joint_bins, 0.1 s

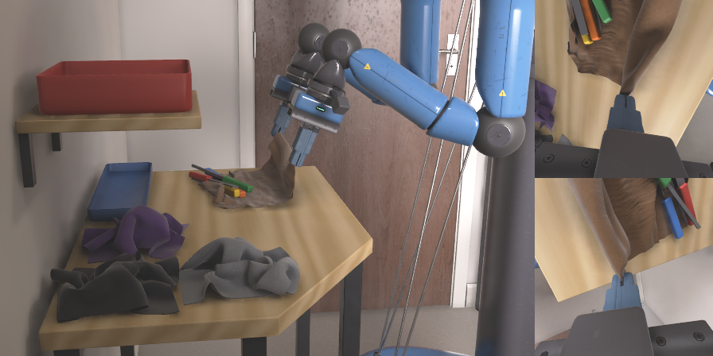R joints -16 -10 133 -6 -101 -76, 414 -144 95, 37 0 -93, 93 0 37, 2. L joints -22 -8 131 -8 -102 -72, 415 115 94, 37 0 -93, -93 0 -37, 1. Torso joints 681. Base. Camera 638 1354 402, -13 -96 -27, -99 13 0

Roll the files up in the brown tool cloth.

126 121 128 128 133 131 0 125 120 128 127 135 132 0 128 128 128 128
